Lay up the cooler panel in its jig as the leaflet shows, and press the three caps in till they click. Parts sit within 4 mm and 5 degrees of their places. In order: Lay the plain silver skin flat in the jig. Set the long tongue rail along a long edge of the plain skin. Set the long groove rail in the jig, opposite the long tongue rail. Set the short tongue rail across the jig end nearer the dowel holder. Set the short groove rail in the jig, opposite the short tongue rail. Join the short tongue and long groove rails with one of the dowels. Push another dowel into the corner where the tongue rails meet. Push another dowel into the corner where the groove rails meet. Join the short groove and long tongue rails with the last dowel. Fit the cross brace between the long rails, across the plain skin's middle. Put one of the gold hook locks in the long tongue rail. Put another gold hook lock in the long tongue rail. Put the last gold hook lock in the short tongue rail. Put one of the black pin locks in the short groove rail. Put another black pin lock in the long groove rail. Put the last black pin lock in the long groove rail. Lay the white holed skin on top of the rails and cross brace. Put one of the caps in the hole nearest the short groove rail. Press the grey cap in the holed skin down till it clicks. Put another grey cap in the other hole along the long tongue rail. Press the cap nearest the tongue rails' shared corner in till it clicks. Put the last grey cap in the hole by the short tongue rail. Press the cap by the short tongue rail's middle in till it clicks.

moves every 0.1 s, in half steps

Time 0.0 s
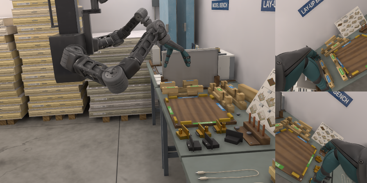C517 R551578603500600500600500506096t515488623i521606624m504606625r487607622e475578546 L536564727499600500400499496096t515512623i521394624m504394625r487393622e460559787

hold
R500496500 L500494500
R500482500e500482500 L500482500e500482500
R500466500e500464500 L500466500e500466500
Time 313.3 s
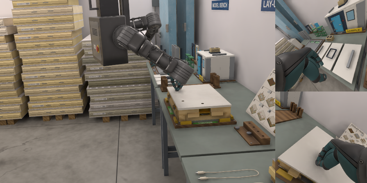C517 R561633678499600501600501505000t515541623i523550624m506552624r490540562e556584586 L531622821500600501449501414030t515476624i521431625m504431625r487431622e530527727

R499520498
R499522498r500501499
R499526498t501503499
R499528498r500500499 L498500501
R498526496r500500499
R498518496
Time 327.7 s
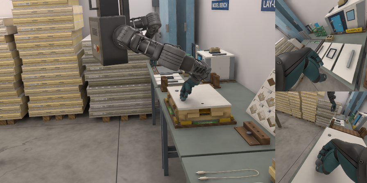C517 R564633630465593487489510599026t515522625i524564625m506562624r490541561e538557544 L530622821500600501449500414030t515476624i521431625m504431625r487431622e530527727

Rt501500500m500519500r500499505
Rt500503500m500513500r500500504
R500502500t500502500
R500502500m500504501
Rm500501502
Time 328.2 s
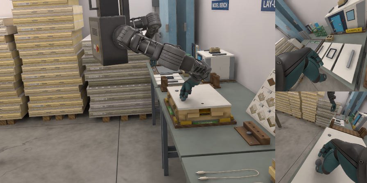C517 R564633630465593487489509599033t515524624i524569625m506575624r490540566e538556543 L530622821500600501449501414030t515476624i521431625m504431625r487431622e530527727

Rm500500502
Rm500499502
Rm500498502
R497502499500500500500m500497502
R496496500502500490500m500497502
R494492501506500480500m500497501
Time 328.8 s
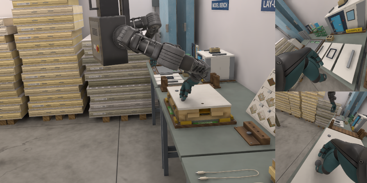C517 R564632630470595489490508599032t515524624i524569625m506572627r490540566e537556543 L530622821500600501449501414030t515476624i521431625m504431625r487431622e530527727

R493488505510500474500m500497500
R491488510511500471500m500498499
R491492515511500471500
R490496517510500474500
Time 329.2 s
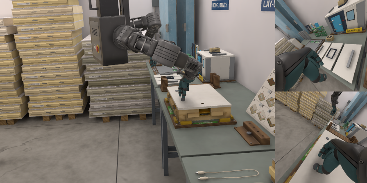C517 R563630632488599496491503600030t515524624i524569625m506569626r490540566e532551538 L530622821500600500449500414030t515476624i521431625m504431625r487431622e530527727

R493500514507500482500
R495502509504500489500
R497504503504500494500
hold
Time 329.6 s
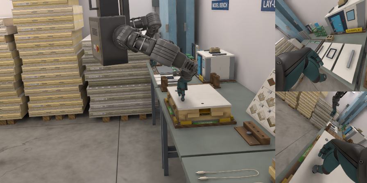C517 R562631635499600500491500600030t515524624i524569625m506569626r490540566e530550537 L530622821500600501449501414030t515476624i521431625m504431625r487431622e530527727

R500502500
hold
hold
hold
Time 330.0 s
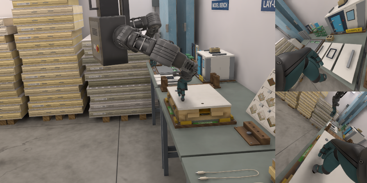C517 R562631635499600500491499600030t515524624i524569625m506569626r490540566e530550537 L530622821500600501449500414030t515476624i521431625m504431625r487431622e530527727

hold
R499500503
R500500504
R500500504
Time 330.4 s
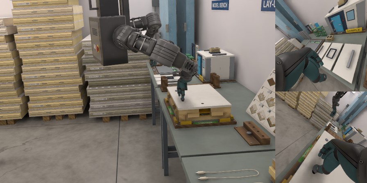C517 R562631635499600500491499600030t515524624i524569625m506569626r490540566e530550537 L530622821500600501449500414030t515476624i521431625m504431625r487431622e530527727

R500500504t500498500i500502500m500502499
R501498506
R500496504m500502500
R500492500
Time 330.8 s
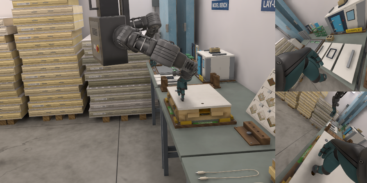C517 R562630636499600500491499600034t515522624i524571625m506571625r490540566e531550537 L530622821500600501449501414030t515476624i521431625m504431625r487431622e530527727

R501492493
R501494487499500498500
R500498480
R501500478
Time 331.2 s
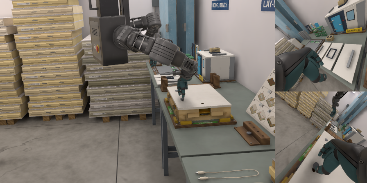C517 R562629633499600500491500600034t515522624i524571625m506572625r490540566e529548536 L530622821500600500449500414030t515476624i521431625m504431625r487431622e530527727

R501500482
R501500488
R499500494
R500502496
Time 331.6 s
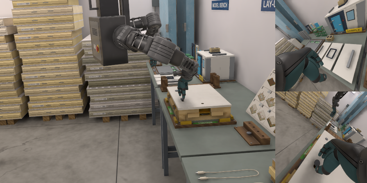C517 R562629631499600500491500600034t515522624i524571625m506572625r490540566e527547535 L530622821500600500449500414030t515476624i521431625m504431625r487431622e530527727

hold
hold
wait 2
R499508498
R499516498
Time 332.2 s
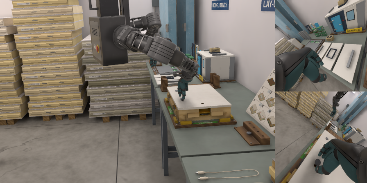C517 R562630630499600500491500600034t515522624i524571625m506572625r490540566e527547535 L530622821500600501449501414030t515476624i521431625m504431625r487431622e530527727

R498518501
R500514500
R500508500
R500506500
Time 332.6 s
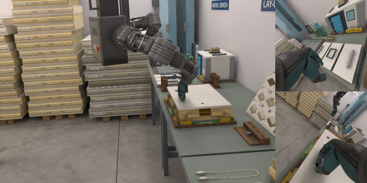C517 R562633630499600500491500600034t515522624i524571625m506572625r490540566e528548535 L530622821500600501449501414030t515476624i521431625m504431625r487431622e530527727

hold
hold
Rt500506500i500495500m500495500
hold
Ri500495500m500495500
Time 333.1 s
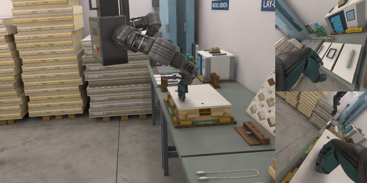C517 R562633630499600500491500600027t515526624i524567625m506568625r490540566e528548535 L530622821500600501449500414030t515476624i521431625m504431625r487431622e530527727

Rt500504500i499495500m500495500
Rt500504500i500495500m500495500
Rt500504500i500495500m500494500
Rt500499500i500499500m500497500
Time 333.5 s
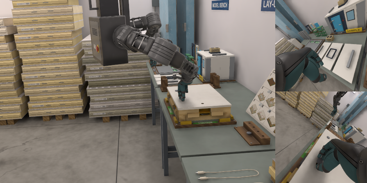C517 R562633630499600500491500600019t515529625i524563626m507563626r490540566e528548535 L530622821500600501449501414030t515476624i521431625m504431625r487431622e530527727

Rt501505499i499498499m500498499
Rt501507498i499498499r500500497
Rt501508498i500497499m500498498
Rm500497499r500500497
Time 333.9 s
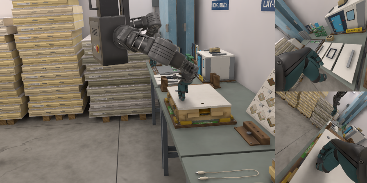C517 R562633630499600500491500600018t515530624i524563625m507563625r490540563e528548535 L530622821500600501449500414030t515476624i521431625m504431625r487431622e530527727

Rt500506499r500500497
hold
hold
R499494498i499496499r500501499
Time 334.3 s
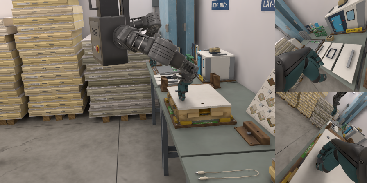C517 R562633630499600500491500600018t515530624i524562625m507563626r490541561e528548535 L530622821500600501449500414030t515476624i521431625m504431625r487431622e530527727

R500488496
R502490490t501506498r500501499
R501496488
R500498491
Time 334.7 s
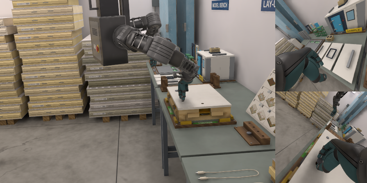C517 R562631629499600500491500600018t515530624i524562625m507563626r490542560e526546535 L530622821500600500449500414030t515476624i521431625m504431625r487431622e530527727

hold
R501500497
hold
hold
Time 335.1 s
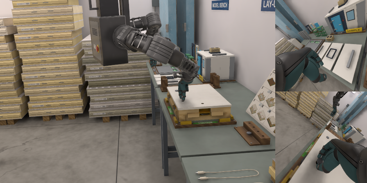C517 R562631628499600500491500600018t515530624i524562625m507563626r490542559e526546534 L530622821500600501449500414030t515476624i521431625m504431625r487431622e530527727

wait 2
R500506500
R500512500
R500512500
R500510500t502505500i499498500
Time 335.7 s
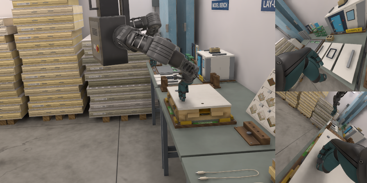C517 R562633628499600500491500600018t515530624i524562625m507563626r490542559e527547535 L530622821500600501449501414030t515476624i521431625m504431625r487431622e530527727

Rt501502500i500499500m500499500
R500502500t500499500i500501500m500501500
Rt499497500i500503500m500504500
Rt499495500i500505500m500506500
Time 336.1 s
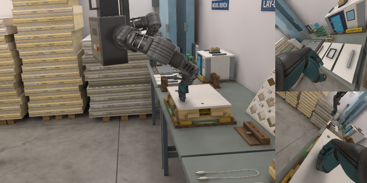C517 R562634628499600500491500600020t515528624i524564626m507564626r490542559e527547535 L530622821500600501449501414030t515476624i521431625m504431625r487431622e530527727

Rt500494500i500507500m500507500r500499503
Rt500494500i500506500m500506500r500499505
Rt501495500i500505500r500499505
Rm499503500
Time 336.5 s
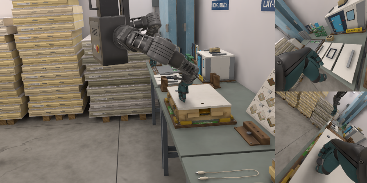C517 R562634628499600500491500600033t515523624i524570625m507571625r490541564e527547535 L530622821500600501449500414030t515476624i521431625m504431625r487431622e530527727

Ri499502500r500500502
hold
Rt500505499i500497499m500497499
Rt500507499r500500497
R500500500
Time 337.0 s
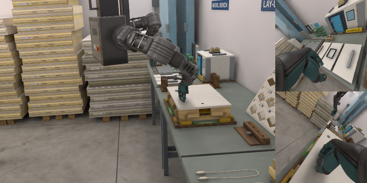C517 R562634628499600500491500600028t515526623i524569625m506570624r490541564e527547535 L530622821500600501449500414030t515476624i521431625m504431625r487431622e530527727

R499490503m500498500
R499482503t500501500m500499500r500500497
Rt500501500i500499500
R500496500t500501501i500498501m500497501r500500504
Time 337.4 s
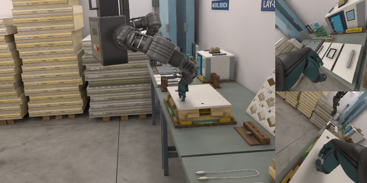C517 R562632628499600500491500600025t515528623i524568625m506568624r490541561e526546534 L530622821500600500449500414030t515476624i521431625m504431625r487431622e530527727

Ri500498501
Rt500502501i500497501m500496501
Rt500504500i500495500m500495500
Rt500504500i500494500m500495500
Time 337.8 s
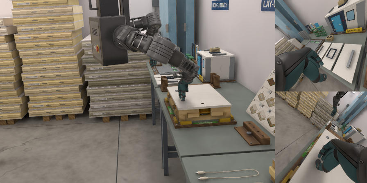C517 R562631628499600500491500600017t515531624i524564626m506563626r490541566e526546534 L530622821500600501449500414030t515476624i521431625m504431625r487431622e530527727

Rt500504500i500494500m500494500
Rt500504500i500494500m500495500
Rt500504500i500494500m501495500
Rt499504500i500494500m501494500
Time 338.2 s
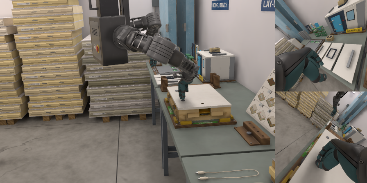C517 R562631628499600500491500600005t516536624i524556626m506556626r490541566e526546534 L530622821500600501449500414030t515476624i521431625m504431625r487431622e530527727

Rt499504500i500494500m500494500
Rt500504500i500495500m500495500
Rt500505500
R500502500t500502500i499497499m500499499
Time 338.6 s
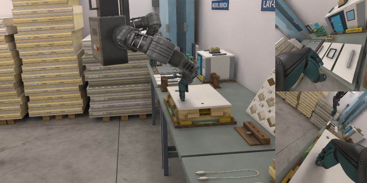C517 R562631628499600500491500600000t515540625i524551626m507551626r490541566e526546534 L530622821500600501449500414030t515476624i521431625m504431625r487431622e530527727

R500506500t500505498i499496498m499497498r500500499
R500510500r500500497
R500512500i500498499
R500514500t501506498i499496499m500496499r500500497
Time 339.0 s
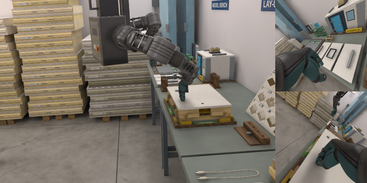C517 R562633628499600500491500600000t515540624i524549625m506550625r490541563e527547535 L530622821500600500449500414030t515476624i521431625m504431625r487431622e530527727

R499516498r500500497
R499520498
Rr500501498
hold
R499512498
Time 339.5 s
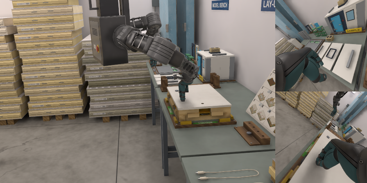C517 R562633628499600500491500600000t515540624i524548625m506549625r490541560e527547535 L531622821500600500449500414030t515476624i521431625m504431625r487431622e530527727

R499502498
R500490500
R500482500i499498499m500499499r500500499
R500484500i499499500
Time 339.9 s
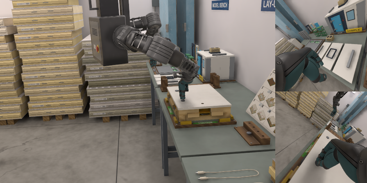C517 R562631628499600500491500600000t515541624i524549625m506549625r490542560e526546534 L530622821500600500449500414030t515476624i521431625m504431625r487431622e530527727

hold
Ri499498499
hold
R502498499500502500500
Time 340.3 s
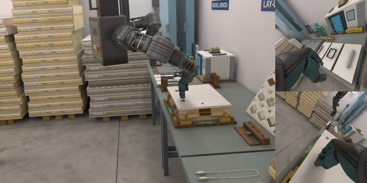C517 R562630628499600500491500600000t515541624i523550625m506550625r490542559e526546534 L530622821500600501449501414030t515476624i521431625m504431625r487431622e530527727

R505484496500506500500t500499500i500504500m500504500r500500501
R512472488500516500500t500489501i501513501m500514501r500499504
R529478472500538500500t500482501i501519501m500518501r500499506
R545490458500560500500t500483500i500517500m500517500r500499505
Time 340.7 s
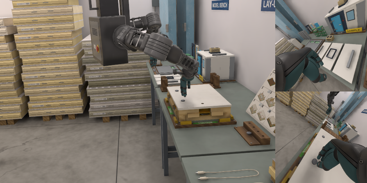C517 R564626626499600500501500600007t515536624i524557626m506558626r490541562e522542532 L530622821500600501449501414030t515476624i521431625m504431625r487431622e530527727

R553498451500572500500
R553500451500572500500e471478489
R551500451499570498500t500499500r500500501e476488491
R552500453499570498500
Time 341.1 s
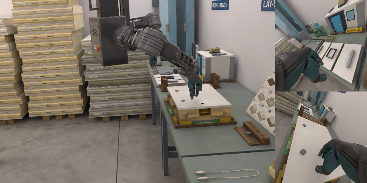C517 R577626614499600499556501583034t515522624i523571625m506571625r490540566e516537530 L530622821500600500449500414030t515476624i521431625m504431625r487431622e530527727

R553500452502572499500
R553502451500572500500
R553500451500572500500
R555500452499574498500
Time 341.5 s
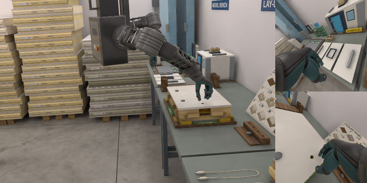C517 R588626604499600500590501543034t515522624i523571625m506572625r490540566e516537530 L530622821500600500449500414030t515476624i521431625m504431625r487431622e530527727

R556500449499574498500
R555500452500572500500
R554500450498574501500
R553500452498574501500
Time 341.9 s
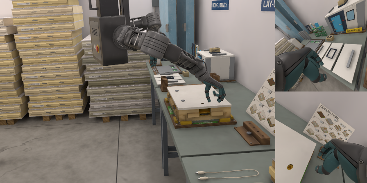C517 R600626593499600500599501489034t515522624i523571625m506572625r490540566e521541532 L530622821500600501449501414030t515476624i521431625m504431625r487431622e530527727

R553500452500572500500
R553502452500572500500
R555500452498572501500
R553500452498572501500
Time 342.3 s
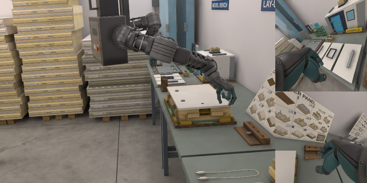C517 R612626582499600501579501439034t515522624i523571625m506572625r490540566e531547537 L530622821500600501449501414030t515476624i521431625m504431625r487431622e530527727

R553500452498574501500
R553502451498574501500e556528543
R553504452498572501500e556522548
R555508452497570499500
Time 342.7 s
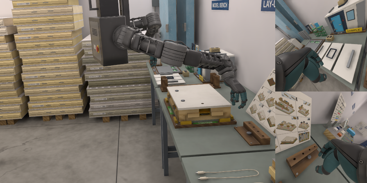C517 R622626573499600501541501409034t515522624i523571625m506572625r490540566e542553546 L530622821500600501449501414030t515476624i521431625m504431625r487431622e530527727

R552522453499568498500
R547538458500564500500
R534550468498548501500
R522558480497532499500
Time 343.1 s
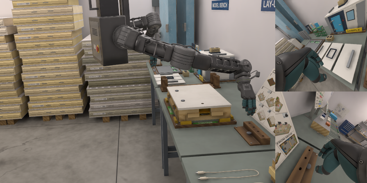C517 R634634563499600501490501401034t515522624i523571625m506572625r490540566e554561560 L531622821500600501449501414030t515476624i521431625m504431625r487431622e530527727

R511564486499516498500
R506566493500506500500
R503554497
R501538502499500498500
